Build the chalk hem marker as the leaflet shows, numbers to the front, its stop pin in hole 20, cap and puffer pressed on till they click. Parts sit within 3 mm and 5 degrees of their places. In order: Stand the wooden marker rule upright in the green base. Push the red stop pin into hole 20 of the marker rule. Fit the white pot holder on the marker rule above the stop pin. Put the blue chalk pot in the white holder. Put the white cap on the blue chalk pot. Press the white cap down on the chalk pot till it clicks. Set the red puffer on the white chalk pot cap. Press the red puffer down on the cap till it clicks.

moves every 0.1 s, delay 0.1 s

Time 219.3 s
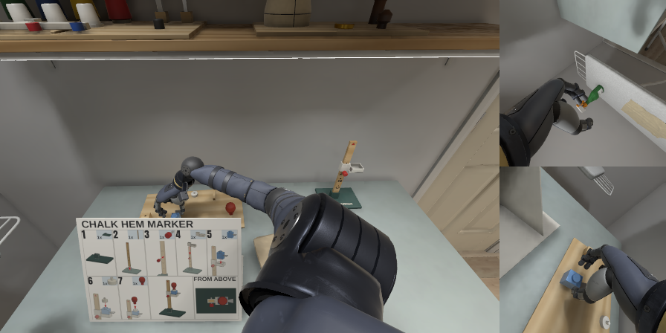C539 R428656375500600500400500491047t515515624i524578625m506578625r490540566l478539560e521609344 L356581269416537461522457412038t515480625i524427625m506427625r490460566l478461559e391572193 E437539

hold
R500507500
R500514500
R500517500
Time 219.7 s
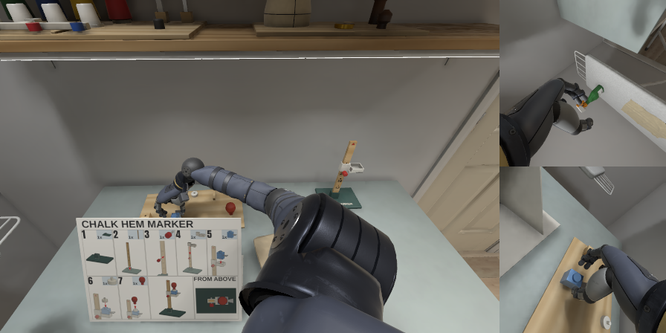C539 R428658375500600500400500491047t515515624i524578625m506578625r490540566l478539560e521609343 L356581269416537461522457412038t515480625i524427625m506427625r490460566l478461559e391572193 E437539

R500515500
R500511500
R500506500
R500503500
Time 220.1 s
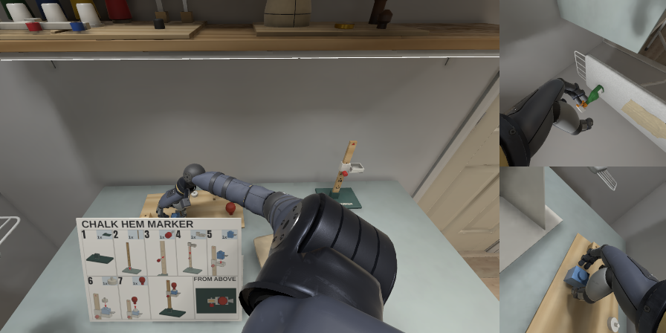C539 R428664375500600500400500491047t515515624i524578625m506578625r490540566l478539560e520611342 L356581269416537461522457412038t515480625i524427625m506427625r490460566l478461559e391572193 E437539

hold
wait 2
Rt500508500i499492500m500492500
Rt500512500i499488500m500488500
Rt500511500i500488500m500488500
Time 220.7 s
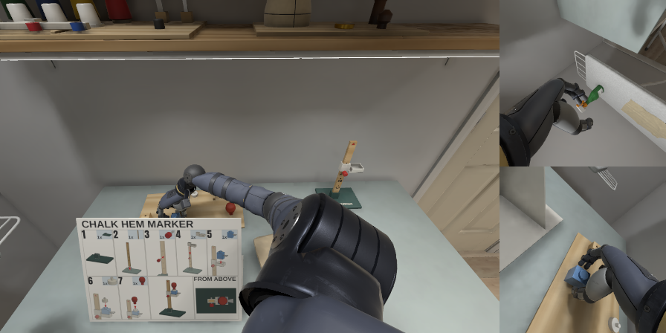C539 R428664375500600500400500491039t515519624i524574625m506574625r490540566l478539560e520611342 L356581269416537461522457412038t515480625i524427625m506427625r490460566l478461559e391572193 E437539

Rt500509500i500495500m500495500
Rt500499500i500499500m500499500
Rt501510497i499495498m500495497r500500499l501500498
Rt502522493i498489496m499489495r500500497
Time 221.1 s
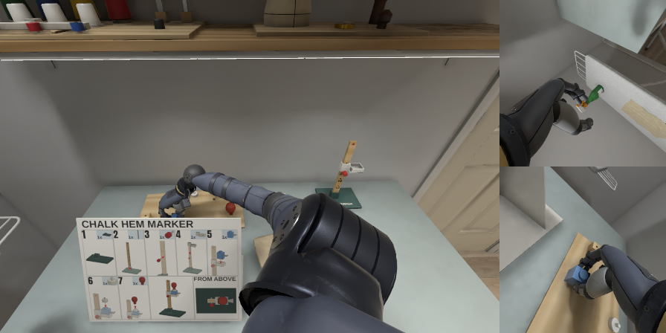C539 R428664375500600500400500491028t515525625i524567626m506567626r490540566l478539560e520611342 L356581269416537461522457412038t515480625i524427625m506427625r490460566l478461559e391572193 E437539

Rt503530489i498485495m499486494l501500497
R500496499r500500497
R500491499i499485496m500486495r500500497l501500497
R503484500r500500497
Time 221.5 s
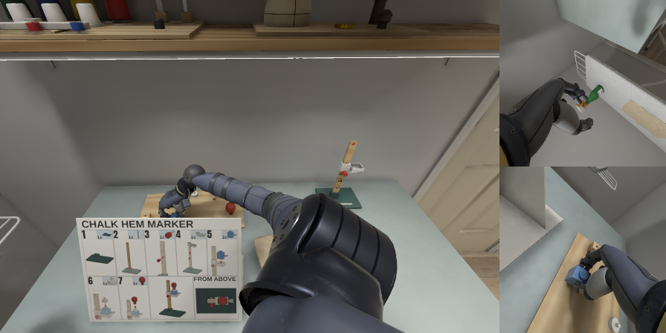C539 R428664375500600500400500491024t515527624i523566625m506566624r490540563l479539557e520611342 L356581269416537461522457412038t515480625i524427625m506427625r490460566l478461559e392572193 E437539

R508476500r500500497l500500498
R519472500499501501500r500500497l500500498
R535474500498502501500
R549478500497503501500m499485494r500501498l500501498
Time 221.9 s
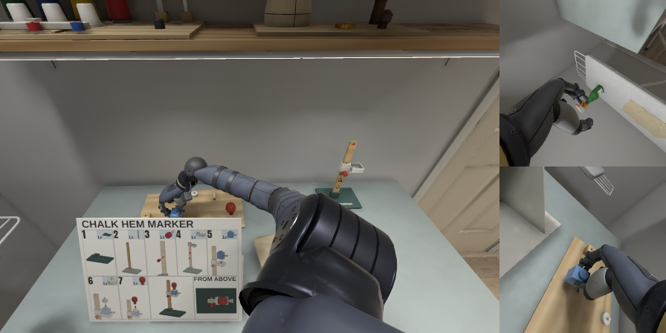C539 R434653375499600499400499492024t515527624i524566625m507566625r491540559l479539554e531606345 L356581269416537461522457412038t515480625i524427625m506427625r490460566l478461559e392572193 E437539

R558481500496504501500e557484497
R562484501497505501500
R563485502497506500500i497485495r499501499l500501499
R562485502497507499500e550484482 L499499499
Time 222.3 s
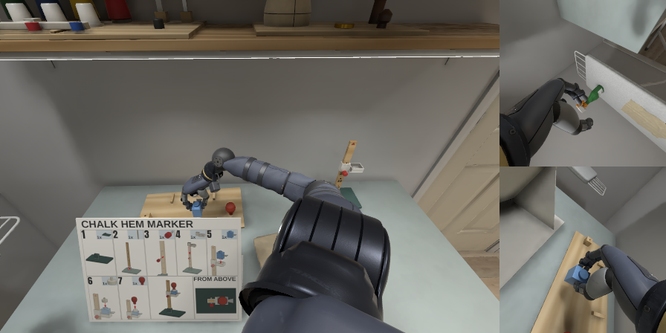C539 R455646375497600496400497498024t515527624i524566625m507566625r491541557l479540552e550600343 L356581269416537461522457413038t515480625i524427625m506427625r490460566l478461559e391572193 E437539

R562485503498509498500e544493474
R563485504499510496500r500501499l500501499e539498469 L500500499
R564485504500512495500e535500466 L501500500
R564486504501514495500e532500464
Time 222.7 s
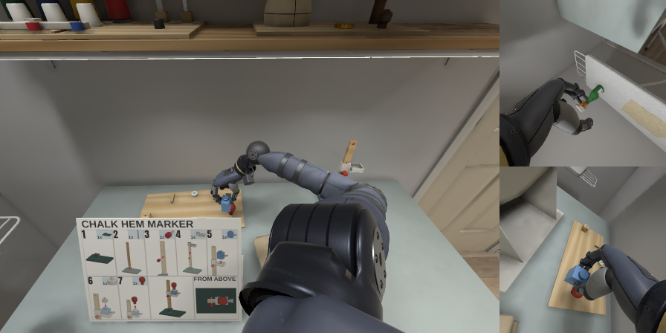C539 R481639377499600494401499510024t515527624i523566625m507566625r490542556l478541551e570596333 L356581269416537461522457412038t515480625i524427625m506427625r490460566l478461559e391572193 E437539

R564486504501516495500
R564486504502518495500
R565486504503519495500e516511460
R565487503503521495500e508518459
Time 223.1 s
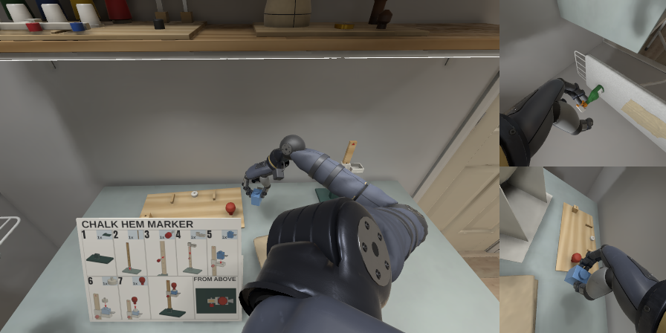C539 R508633379504600496406505533024t515527624i523566625m507566625r490542556l478542551e582597318 L356581269416537461522457413038t515480625i524427625m506427625r490460566l478461559e391572193 E437539

R565488502504522496500e502521461
R565488501504522497500e503515463
R565489501504523498500e497517468
R566489501504523499500e495514472
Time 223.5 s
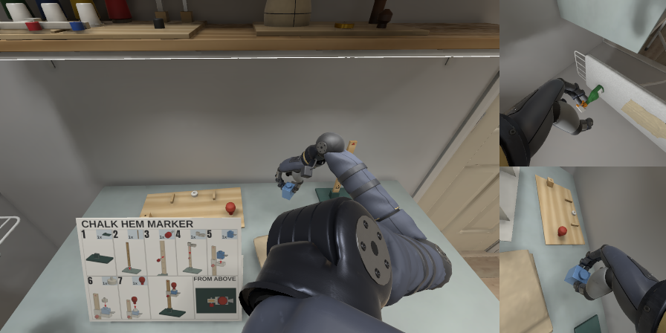C539 R536627380508600500420506560024t515527624i523566625m507566625r490542556l478542551e585604301 L356581269416537461522457413038t515480625i524427625m506427625r490460566l478461559e391572193 E437539

R566490501504523500500
R565490503504523501500
R565489505504523502500
R564488508504523503500e497504498
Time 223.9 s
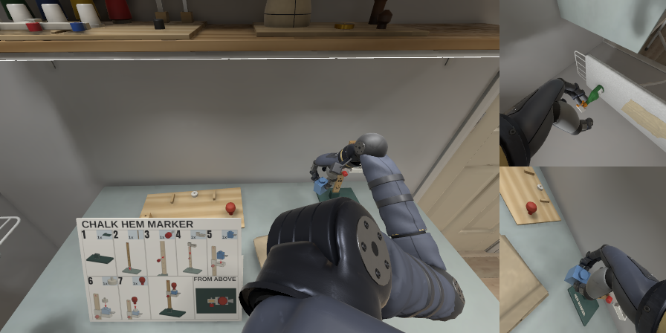C539 R564622382508600504445501583024t515527624i523566625m507566625r490542556l478542551e585607291 L356581269416537461522457412038t515480625i524427625m506427625r490460566l478461559e391572193 E437539

R563488512504522504500e495505509
R559489519502521504500e500497518
R554489528501519504500
R544489538499516504500
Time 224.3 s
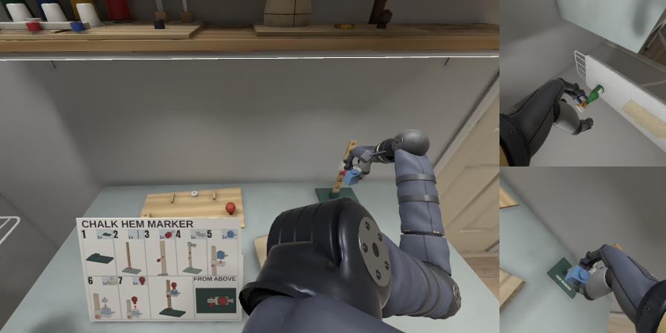C539 R593615389503600507478494597024t515527624i523566625m507566625r490542556l478542551e585605297 L356581269416537461522457412038t515480625i524427625m506427625r490460566l478461559e391572193 E437539

R530491546497513504500e500477549 L500500500
R515496546496509503500e492481551
R504504539496504502500e491485540
R499510525497502500500
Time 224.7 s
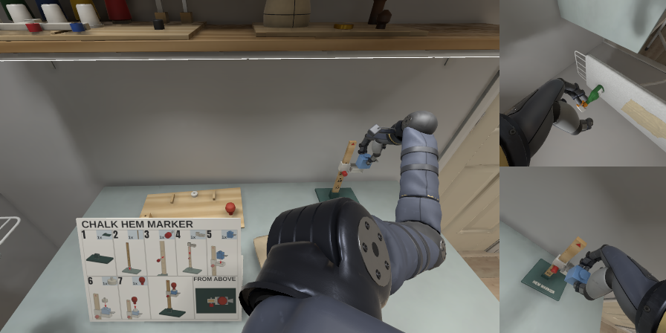C539 R603613405498600503494497600024t515527624i523566625m507566625r490542556l478542551e584598312 L356581269416537461522457412038t515480625i524427625m506427625r490460566l478461559e391572193 E437539

R499512511
R499510502
R500506500
R500502500
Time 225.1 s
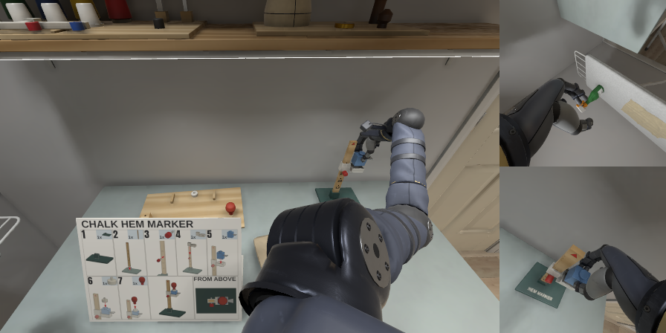C539 R603617412498600500496500600024t515527624i523566625m507566625r490542556l478542551e582596318 L356581269416537461522457412038t515480625i524427625m506427625r490460566l478461559e391572193 E437539

hold
hold
hold
R500501500500500501500
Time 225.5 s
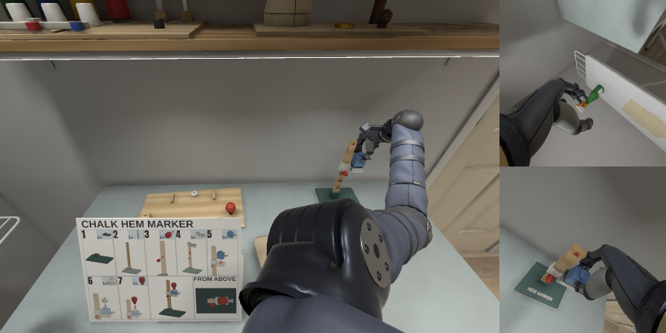C539 R603617412498600501496499600024t515527624i523566625m507566625r490542556l478542551e582596318 L356581269416537461522457412038t515480625i524427625m506427625r490460566l478461559e391572193 E437539

R500503500
R500504500500500502500
R500505500
R500506500
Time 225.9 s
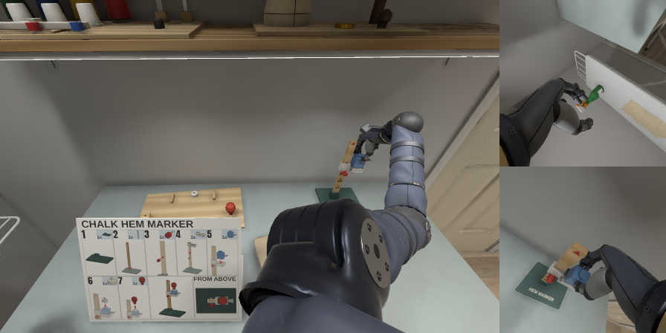C539 R603619412496600500496499600024t515527624i523566625m507566625r490542556l478542551e582597318 L356581269416537461522457412038t515480625i524427625m506427625r490460566l478461559e391572193 E437539

R500507500
R500508500
R499508500
R499507500
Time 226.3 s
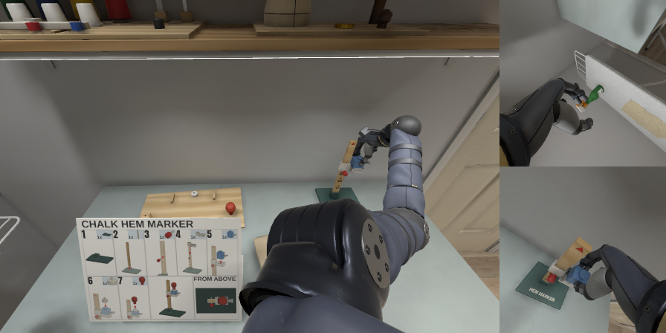C539 R603622412495600500496499600024t515527624i523566625m507566625r490542556l478542551e581598318 L356581269416537461522457412038t515480625i524427625m506427625r490460566l478461559e391572193 E437539

R500504500
hold
R500501499
hold
hold
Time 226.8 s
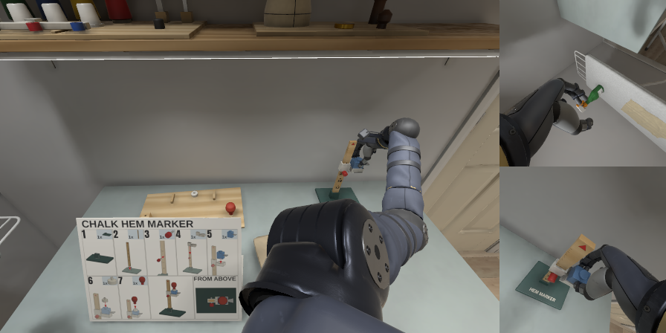C539 R603623412496600501496499600024t515527624i523566625m507566625r490542556l478542551e581599318 L356581269416537461522457412038t515480625i524427625m506427625r490460566l478461559e391572193 E437539

Rt502522493i499488496m499489496r500501500
Rt501507498i500496499m500496499
R500501500t500499500i500501500m500501500r500499500
Rt500498500i500502500m500502500r500499500
Rt500498500i500504500m500504500
Rt500497500i500504500m500504500
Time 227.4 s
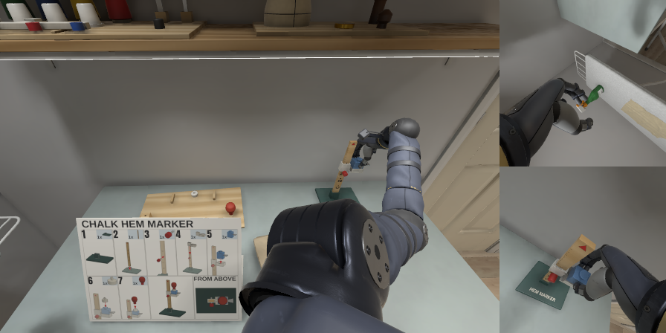C539 R603623412496600501496499600029t515524624i524568625m507568625r490542556l478542551e581599318 L356581269416537461522457412038t515480625i524427625m506427625r490460566l478461559e391572193 E437539

Rt500492500i500508500m500508500r500499502l500498504
Rt500494500r500499506l500499503
Rr500499505l501498506
Rl501500503
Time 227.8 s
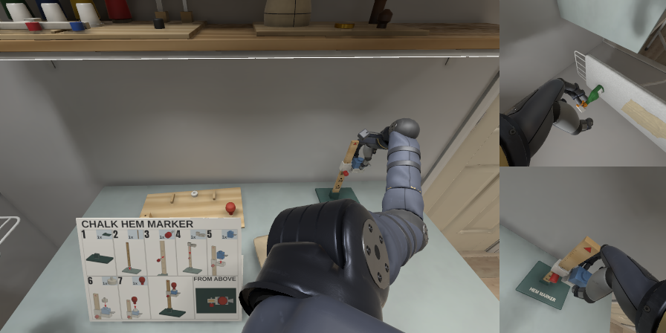C539 R603624412495600500496499600043t515518624i524576625m507576625r490541560l478541554e581599318 L356581269416537461522457412038t515480625i524427625m506427625r490460566l478461559e391572193 E437539

Rr500500502l500500503
R500499500r500500502l500500502
R500497500r500500502
R500491500r500500502
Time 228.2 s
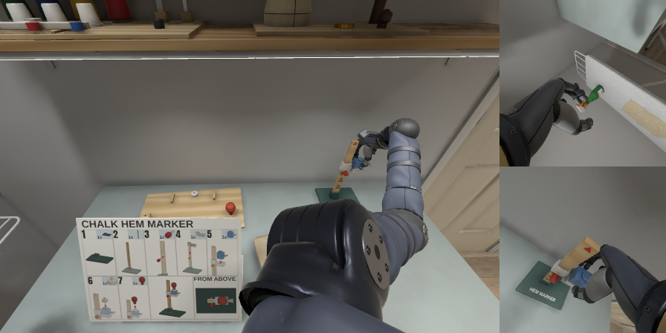C539 R603623412495600500496499600044t515517624i524576625m507576625r490540563l478540558e581599318 L356581269416537461522457412038t515480625i524427625m506427625r490460566l478461559e391572193 E437539

R501484499r500500502l500500501
R503475494501499500500r500500502
R506469487503497500500
R509467475504492500500l501499501
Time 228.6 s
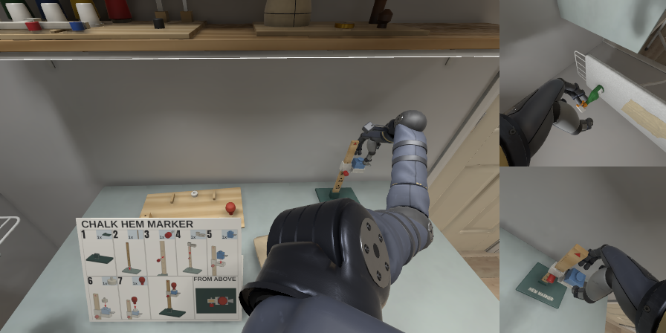C539 R604615410496600502494498600044t515517624i524576625m507576625r490540565l478540559e583596317 L356581269416537461522457413038t515480625i524427625m506427625r490460566l478461559e391572192 E437539

R509470464505487499500
R498476460503483497500
R484484463499480495500e505504482
R466494474494478494500
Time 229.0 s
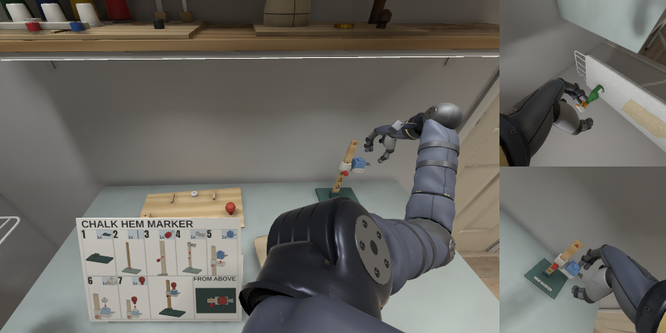C539 R605603396498600506474493596044t515517624i524576625m507576625r490540566l479539560e587596310 L356581269416537461522457412038t515480625i524427625m506427625r490460566l478461559e391572193 E437539

R452502486490477493500 L499501500
R443508495487477494500 L499501501
R439511501487478495500
R437513505487478497500
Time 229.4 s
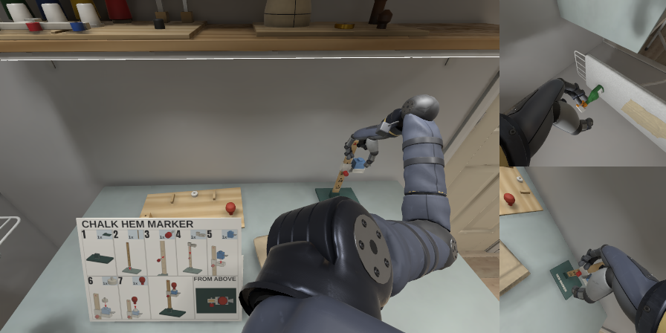C539 R585605390508599493444510582044t515517624i524576625m507576625r490540566l479539560e587596309 L356581269416537461522457412038t515480625i524427625m506427625r490460566l478461559e391572193 E437539

R437515507487477499500
R437516509488476501500
R437516510489476503500
R438516510491478505500e487487530
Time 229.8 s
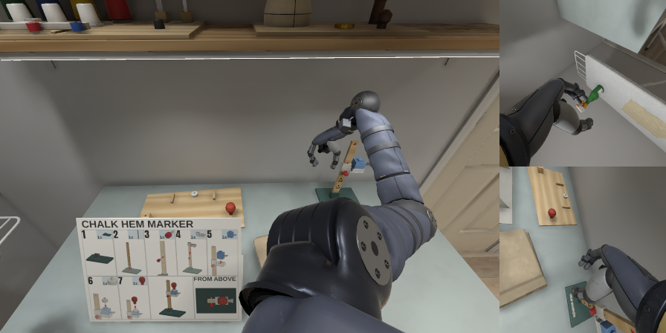C539 R558611392515597479420524555044t515517624i524576625m507576625r490540566l479539560e583593320 L356581269416537461522457412038t515480625i524427625m506427625r490460566l478461559e391572193 E437539

R439517509492479507500e486487529
R440518509494480509500
R439518510496482510500
R439519510498485510500
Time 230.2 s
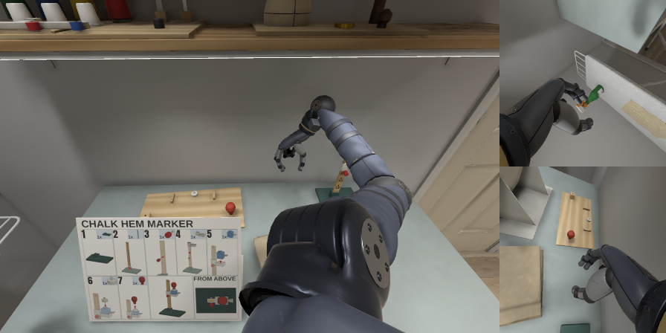C539 R532618395513595473405520525044t515517624i524576625m507576625r490540566l479539560e576588333 L356581269416537461522457412038t515480625i524427625m506427625r490460566l478461559e391572193 E437539

R440519510500488509500
R441519510502492509500
R441519510503495508500
R441520511504499507500
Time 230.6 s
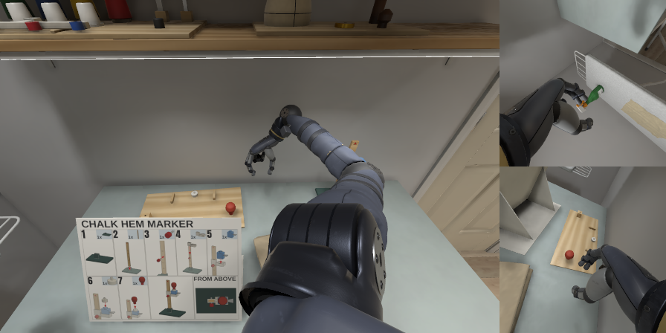C539 R506626399506596474401508509044t515517624i524576625m507576625r490540566l479539560e566586343 L356581269416537461522457412038t515480625i524427625m506427625r490460566l478461559e391572193 E437539

R441520512505502506500e472505514
R441521512506504504500e470510511
R441521512507506503500e467514509
R441521513508508502500e464517507
